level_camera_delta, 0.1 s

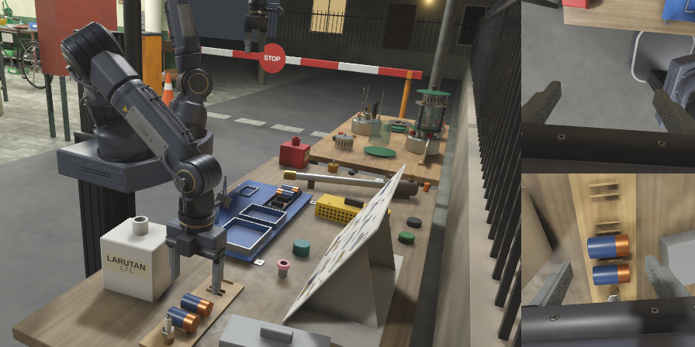R -94 502 723, 0 100 0, 90 0 -43, 86. L -13 120 1697, 0 100 0, -42 0 -91, 110. Base. Camera 592, 3 35 94, 100 -7 0

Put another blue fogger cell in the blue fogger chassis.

R501508501500501500500 L500500500500500500500 B500500500
